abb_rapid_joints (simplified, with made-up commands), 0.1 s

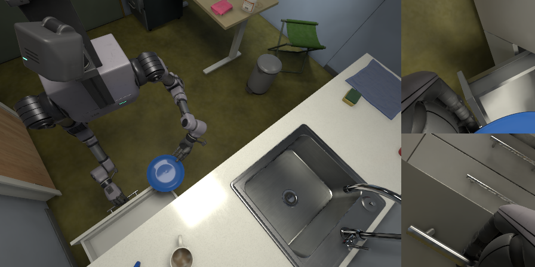R joints -26 -5 75 -26 28 23, 344 -186 508, 60 19 -78, 78 7 62, 0, tips 13 42 124, 21 53 126, 5 50 123, -11 50 121, -30 58 109. L joints -21 26 129 65 -76 125, 350 169 718, 30 -95 -8, 3 -7 100, 0, tips 16 -39 123, 21 -52 124, 5 -52 124, -11 -48 121, -29 -51 109. Torso joints 301. Base. Camera 632 29 1791, -30 29 -91, 54 84 9
T_ROB_R: MoveAbsJ [-25.8,-4.5,74.7,-26.2,28.0,22.6], v10, fine, tool0;
T_ROB_R: g_MoveTo 0.0;
T_ROB_R: Set_thumb [13.3,42.0,123.6];
T_ROB_R: Set_index [20.9,53.2,126.2];
T_ROB_R: Set_middle [5.0,50.0,123.1];
T_ROB_R: Set_ring [-11.0,49.9,121.3];
T_ROB_R: Set_little [-30.4,58.2,108.8];
T_ROB_L: MoveAbsJ [-20.8,26.0,129.2,64.7,-76.1,124.8], v10, fine, tool0;
T_ROB_L: g_MoveTo 0.0;
T_ROB_L: Set_thumb [15.6,-38.6,123.1];
T_ROB_L: Set_index [20.9,-52.5,124.0];
T_ROB_L: Set_middle [5.0,-52.0,124.4];
T_ROB_L: Set_ring [-10.9,-48.5,121.1];
T_ROB_L: Set_little [-28.8,-50.5,109.4];
Set_torso [301.2];
Set_base [0.0,0.0,0.0];

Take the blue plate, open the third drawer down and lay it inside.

T_ROB_R: MoveAbsJ [-32.6,-4.3,78.2,-24.2,31.5,20.4], v300, fine, tool0;
T_ROB_R: Set_thumb [20.8,78.8,102.5];
T_ROB_R: Set_index [19.3,28.3,114.1];
T_ROB_R: Set_middle [5.0,44.1,119.8];
T_ROB_R: Set_ring [-11.0,46.9,119.9];
T_ROB_R: Set_little [-31.4,56.2,108.9];
T_ROB_L: MoveAbsJ [-21.1,26.1,129.1,65.2,-75.5,124.5], v20, fine, tool0;
T_ROB_L: Set_thumb [21.3,-72.5,104.1];
T_ROB_L: Set_index [18.9,-34.0,114.5];
T_ROB_L: Set_middle [5.0,-44.4,120.8];
T_ROB_L: Set_ring [-10.9,-47.1,120.6];
T_ROB_L: Set_little [-29.2,-50.4,109.4];
Set_base [0.0,0.1,0.0];
